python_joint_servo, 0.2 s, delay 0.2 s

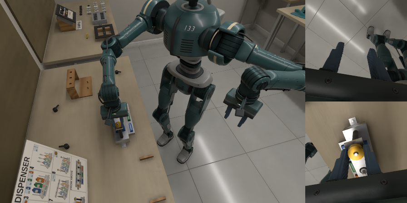R joints 78 2 -83 57 76 -90 0, 541 11 980, -1 -1 -100, 81 -58 0, 28. L joints 119 104 -102 132 -84 107 -150, 260 408 1111, 0 0 -100, -1 -100 0, 46. Torso joints 486. Base. Camera 771 486 1687, -47 -48 -74, -70 71 -2
right.servo_j([1.356, 0.034, -1.445, 1.001, 1.326, -1.567, 0.007])
right.gripper.move(0.028)
left.servo_j([2.081, 1.814, -1.782, 2.308, -1.459, 1.865, -2.623])
left.gripper.move(0.046)
torso.move(0.486)
base.move(0.000, 0.000, 0.000)

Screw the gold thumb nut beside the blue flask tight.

right.servo_j([1.331, 0.029, -1.398, 0.999, 1.280, -1.580, 0.931])
right.gripper.move(0.026)
left.servo_j([2.082, 1.812, -1.782, 2.305, -1.458, 1.866, -2.623])
